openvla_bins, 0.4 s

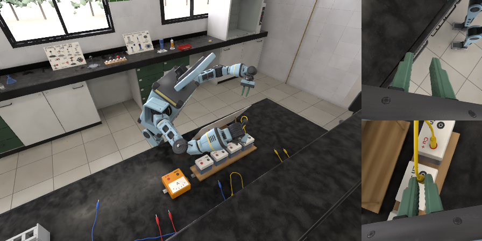R 346 116 1098, 32 29 90, 88 27 -40, 10. L 552 -224 1568, -26 95 18, -84 -31 45, 26. Base. Camera 956, -3 -78 -63

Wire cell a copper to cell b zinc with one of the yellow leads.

132 129 143 133 126 130 3 128 128 128 128 128 128 60 128 128 128
